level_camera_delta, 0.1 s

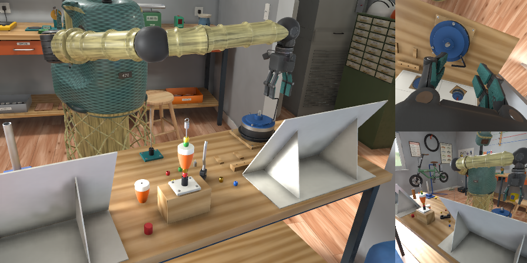R 326 412 1220, 1 100 0, 88 -1 47, 67. Camera 613, 2 44 90, 100 -5 0

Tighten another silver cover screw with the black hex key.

R500499500500450500500
